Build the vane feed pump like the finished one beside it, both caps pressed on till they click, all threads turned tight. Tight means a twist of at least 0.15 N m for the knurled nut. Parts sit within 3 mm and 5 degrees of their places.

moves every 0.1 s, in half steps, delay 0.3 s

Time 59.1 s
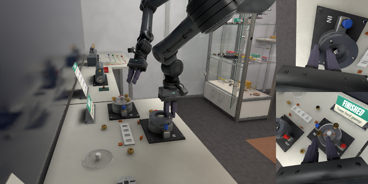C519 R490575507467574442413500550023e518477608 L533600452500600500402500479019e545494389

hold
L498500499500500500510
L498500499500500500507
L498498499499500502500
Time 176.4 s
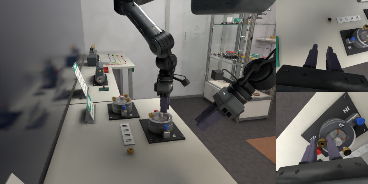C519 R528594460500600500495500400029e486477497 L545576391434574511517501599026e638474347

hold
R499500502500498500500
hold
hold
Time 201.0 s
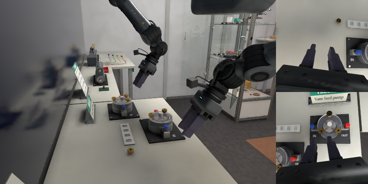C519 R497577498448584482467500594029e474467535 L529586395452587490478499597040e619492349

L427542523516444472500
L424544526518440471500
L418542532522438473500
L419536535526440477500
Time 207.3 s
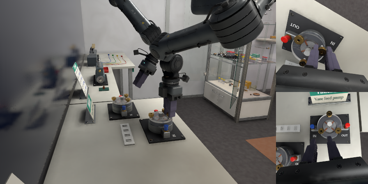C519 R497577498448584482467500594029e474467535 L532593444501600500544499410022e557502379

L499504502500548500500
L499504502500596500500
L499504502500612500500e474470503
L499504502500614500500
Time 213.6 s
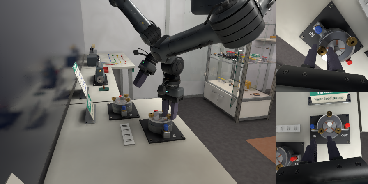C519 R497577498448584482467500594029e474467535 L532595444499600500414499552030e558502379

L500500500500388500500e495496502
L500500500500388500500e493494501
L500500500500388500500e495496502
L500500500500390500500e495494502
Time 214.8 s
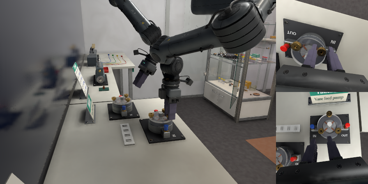C519 R497577498448584482467500594029e474467535 L532594444501600499537499407030e560505380

hold
L501500498500548500500
L501500498500596500500
L501502498500612500500e474470499
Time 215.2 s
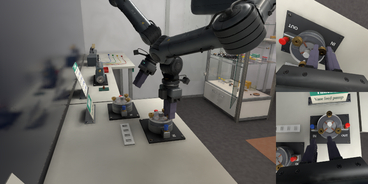C519 R497577498448584482467500594029e474467535 L532594444501600499541499409022e560505380

L500502500500612500500
L500502500500612500500
L500502500500612500500
L500502500500612500500e474468503
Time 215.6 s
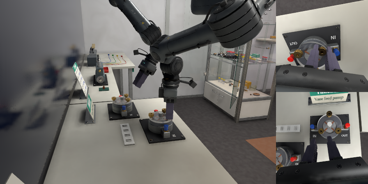C519 R497577498448584482467500594029e474467535 L532594444500600499454499411022e555500379

L500502500500612500500
L500502500500612500500
L500502500500612500500e474464508
L502502501500612500500
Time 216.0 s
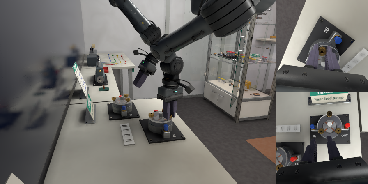C519 R497577498448584482467500594029e474468535 L532594444500600499406500466022e550493380

L502502501500610500500
L502502501500612500500e473464514
L502502501500612500500
L502502501500612500500
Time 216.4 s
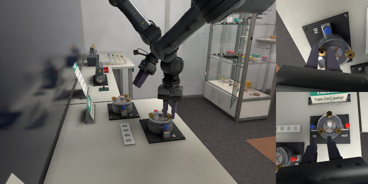C519 R497577498448584482467500594029e474467535 L532594444499600500412499548022e545486382

L502502501500612500500e489484508
L502502501500612500500e503504499
L502502501500612500500e505506494
L502502501500612500500e497496501
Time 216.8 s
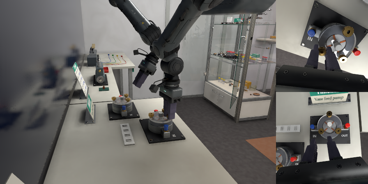C519 R497577498448584482467500594029e474467535 L531594444500600500479499598022e540479385

L502502501500612500500e497496501
L503502499500612500500e501500498
L503502499500610500500e500500500
L503502499500612500500e500500500
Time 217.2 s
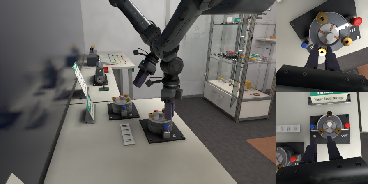C519 R497577498448584482467500594029e474467535 L532595444500600501561500580022e540479385

L503502499500612500500e503504499
L503502499500612500500e499500502
L503502499500612500500e499500502
L503502499500612500500
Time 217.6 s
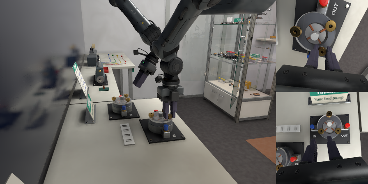C519 R497577498448584482467500594029e474467535 L532595444501600500600499496022e540479385

L503502499500608500500
L501502498500590500500
L502502501500572500500e478468527
L501502503500562500500e457434571
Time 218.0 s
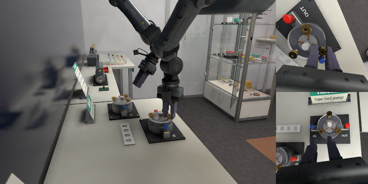C519 R497577498448584482467500594029e474467535 L532595444501600500565500424022e538476388

L503500504498548499510e452420597
L503498504497526501508
hold
hold
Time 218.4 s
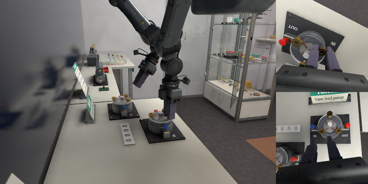C519 R497577498448583482467500594029e474468535 L532595444501600500531499405022e530463401

hold
L498500499
hold
hold
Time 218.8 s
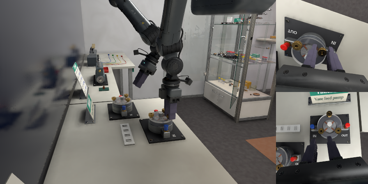C519 R497577498448584482467500594029e474468536 L532594444500600499528499404030e529462403

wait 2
L499502497501454498500
L499502497503406499500e528550436
L501502498500390500500e545574415
L501502498500388500500e551580425
L500502500500388500500e545566448
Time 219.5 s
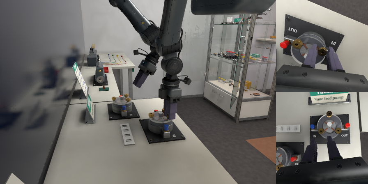C519 R497577498448584482467500594029e474468535 L532595444501600500559499419030e532467397

L498500499500390500500
L497500501500390500500
L500500500500388500500
L502500501500388500500
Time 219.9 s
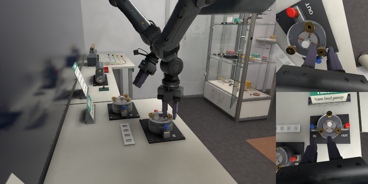C519 R497577498448584482467500594029e474467535 L532595444501600501598499482030e542481384

L500500500500388500500
L500500500500388500500
L500500500500390500500
L500502500500390500500e516522499
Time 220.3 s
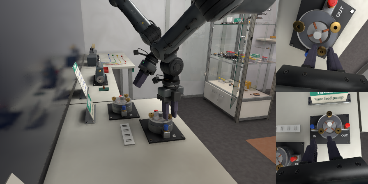C519 R497577498448584482467500594029e474467535 L532595444500600501578499562030e548489380

L500502500498388499500
L497500501500388500500
L500500500500388500500
L501500498500388500500e520526501
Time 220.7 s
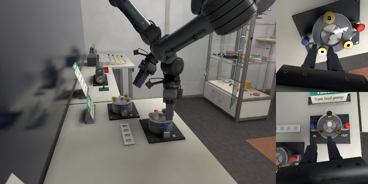C519 R497577498448584482467500594029e474467535 L532595443499600501505499600030e553495379

L500500500500388500500
L500500500500388500500e509514504
L500500500500388500500e503506504
L500500500500388500500e495496502
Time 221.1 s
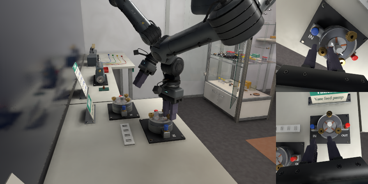C519 R497577498448584482467500594029e474468535 L532595444499600500421499561030e558502378

L502500501500388500500e495496502
L500500500500390500500e492494503
L500500500501388498500e496500503
L500500500501388498500e495496502
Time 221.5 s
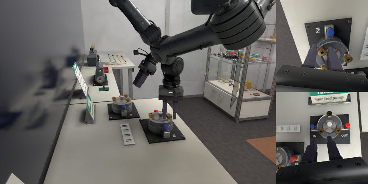C519 R497577498448584482467500594029e474467535 L532595443499600499400499490030e558502379

L501500498500388500500e497498501
L498500499500388500500e500498500
L500500500500388500500
L500500500500388500500e517520501
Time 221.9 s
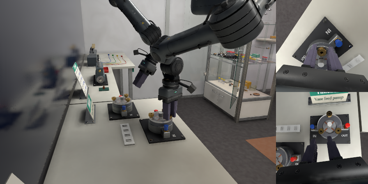C519 R497577498448584482467500594029e474468535 L532595443500600499442499419030e557501379

L503502499500394500471
L500500500500436500500
L500500500500478500500
hold
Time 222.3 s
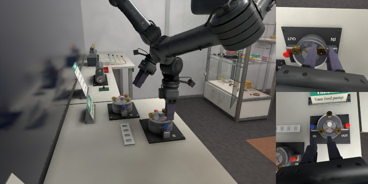C519 R497577498448584482467500594029e474467535 L532595443501600499532499405030e560505379

hold
hold
hold
hold
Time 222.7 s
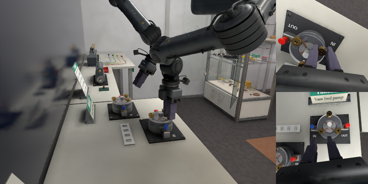C519 R497577498448584482467500594029e474467535 L532595444501600500541500409022e561506380

L502500496500548500500
L502500496498596499500
L502500496498612499500e472470498
L502500496500614500500
L502500496500616500500
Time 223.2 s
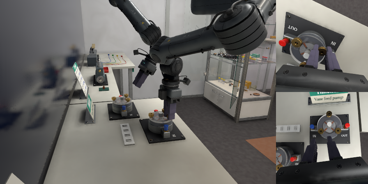C519 R497577498448584482467500594029e474467535 L532595444500600500518500402022e559504379

L502500496497614501500e473466500
L502500496497614501500
L502500496498614499500
L502500496500614500500e473464505
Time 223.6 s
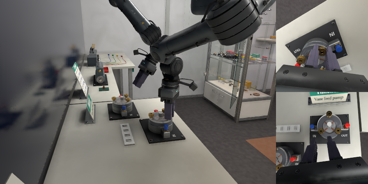C519 R497577498448584482467500594029e474468535 L532595444500600500430500429022e553497379

L502500496499614502500
L502500496499614502500
L502500496499614502500e473462514
L502500496499614502500
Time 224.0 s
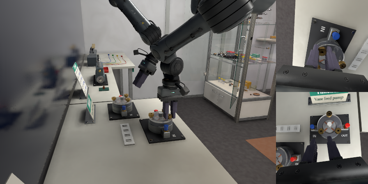C519 R497577498448584482467500594029e474468536 L532595444499600500400499507022e548490380

L502500496499614502500
L502500496499614502500
L502500496499614502500e487480509
L502500496499614502500e500500500
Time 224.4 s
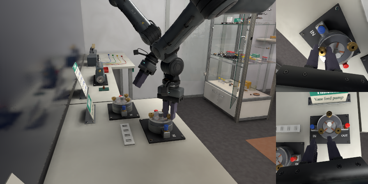C519 R497577498448584482467500594029e474467535 L532595444499600501431499573022e542482383

L502500496500614500500e504504497
L502500496498614499500e500500500
L502500496500614500500e499498502
L502500496500614500500e500500500
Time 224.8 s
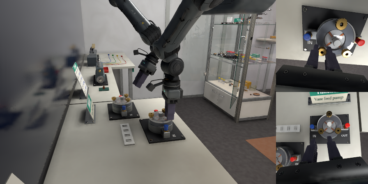C519 R497577498448584482467500594029e474467535 L532595444499600501510499599022e541480384

L502500496500614500500e499500502
L502500496499612502500e498500504
L502500496499612502500e499500502
L502500496500614500500e495496506
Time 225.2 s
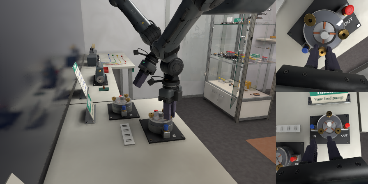C519 R497577498448584482467500594029e474467535 L532595444500600501582499557022e541480384

L502500496498612499500e495496506
L502500496499612502500
L502500496499610502500
L502500496498590499500
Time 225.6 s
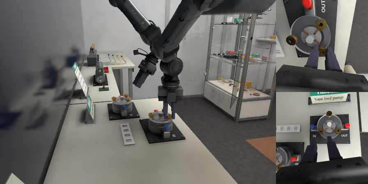C519 R497577498448584482467500594029e474468536 L532595444501600501594499465022e540479385

L504500497498570499500e476466531
L503500499500562500500e457432572
L503500499498548499510e453424595
L504500497497522501508
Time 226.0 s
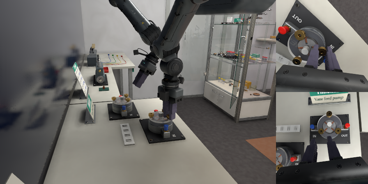C519 R497577498448584482467500594029e474467535 L532595444501600500550500413022e536473391

hold
L504500497498500499500
hold
hold
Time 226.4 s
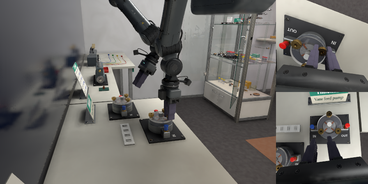C519 R497577498448584482467500594029e474468535 L532595444500600500530500405022e530463402

hold
hold
hold
hold
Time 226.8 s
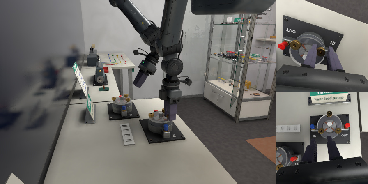C519 R497577498448584482467500594029e474468535 L532595443501600499530499405030e530463402

L499500502500452500500
L499500502500404500500e527546440
L500500500500390500500e546576418
L501500498500390500500e554582424
L501500498500388500500
L500500500500388500500
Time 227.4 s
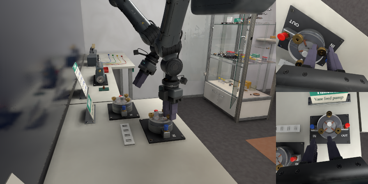C519 R497577498448584482467500594029e474467535 L532595444501600500570499428030e535472391

L497500501500388500500
L500500500500388500500
L500500500500390500500
L499500502500390500500
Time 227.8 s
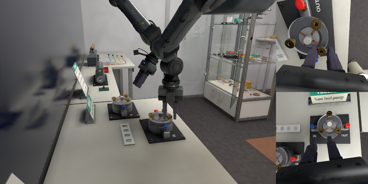C519 R497577498448584482467500594029e474467535 L532595444501600501600499506030e543484383

L499500502500388500500
L500500500500388500500
L500500500500388500500e517522497
L500500500500388500500
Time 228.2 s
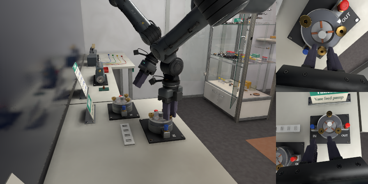C519 R497577498448584482467500594029e474467535 L532595444500600501562499579030e550492379

L499500502500390500500
L500500500500388500500
L500500500498388499500
L500500500498388499500e518526504
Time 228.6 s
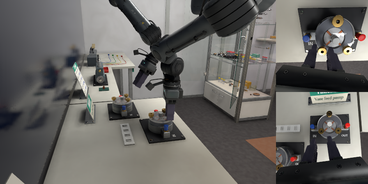C519 R497577498448584482467500594029e474467535 L532595444499600501481499598030e555498378

L499500502500388500500e505510503
L500500500500390500500e497498501
L498500499500390500500e495496502
L500500500500388500500e496498503
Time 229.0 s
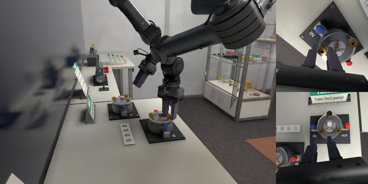C519 R497577498448584482467500594029e474467535 L532595444499600500408499540030e559503379

L502500501500388500500e490492502
L500500500500388500500e492494503
L500500500500388500500e496498503
L500500500500388500500e493494501
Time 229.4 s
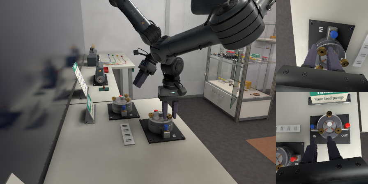C519 R497577498448584482467500594029e474467535 L532595444499600499406499467030e557501379

L500500500500388500500e500500500
L500498500500388500500
L502500501500388500500
L502502501500396500471e520524501
